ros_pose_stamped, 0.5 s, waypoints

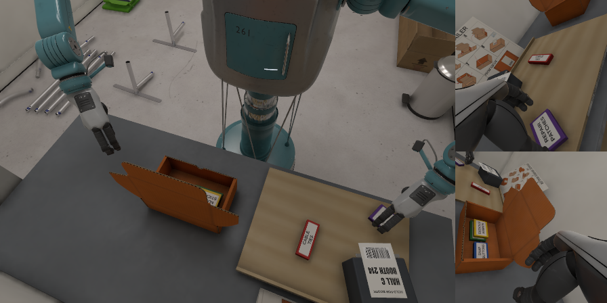R 537 -260 963, 7 7 -100, 71 70 10, 40, tips 15 19 124, 21 74 125, 4 74 125. L 433 465 816, 0 0 -100, -86 50 0, 83, tips 15 2 124, 21 -96 125, 4 -96 126. Base. Camera 784 156 1499, -49 -20 -85, -34 94 -3
right_pose: {position: {x: 0.5371, y: -0.2601, z: 0.9633}, orientation: {x: 0.387, y: 0.921, z: 0.046, w: 0.019}}
right_gripper: {position: 0.0398}
right_thumb: {thumb_x: 0.0148, thumb_y: 0.0194, thumb_z: 0.1241}
right_index: {index_x: 0.0212, index_y: 0.0740, index_z: 0.1254}
right_middle: {middle_x: 0.0039, middle_y: 0.0745, middle_z: 0.1253}
left_pose: {position: {x: 0.4327, y: 0.4645, z: 0.8156}, orientation: {x: 0.498, y: -0.867, z: 0.000, w: 0.001}}
left_gripper: {position: 0.0827}
left_thumb: {thumb_x: 0.0153, thumb_y: 0.0019, thumb_z: 0.1244}
left_index: {index_x: 0.0214, index_y: -0.0957, index_z: 0.1255}
left_middle: {middle_x: 0.0041, middle_y: -0.0958, middle_z: 0.1255}
base: {forward: 0.0000, left: 0.0000, turn_left: 0.000}

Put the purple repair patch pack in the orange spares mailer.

right_pose: {position: {x: 0.5367, y: -0.2601, z: 0.9633}, orientation: {x: 0.387, y: 0.921, z: 0.046, w: 0.019}}
right_gripper: {position: 0.0400}
right_thumb: {thumb_x: 0.0150, thumb_y: 0.0195, thumb_z: 0.1242}
right_index: {index_x: 0.0212, index_y: 0.0740, index_z: 0.1253}
left_pose: {position: {x: 0.4326, y: 0.4641, z: 0.7883}, orientation: {x: 0.498, y: -0.867, z: 0.000, w: 0.000}}
left_gripper: {position: 0.0834}
left_thumb: {thumb_x: 0.0154, thumb_y: 0.0021, thumb_z: 0.1244}
left_index: {index_x: 0.0214, index_y: -0.0958, index_z: 0.1254}
left_middle: {middle_x: 0.0038, middle_y: -0.0969, middle_z: 0.1254}
base: {forward: -0.0001, left: -0.0001, turn_left: 0.000}
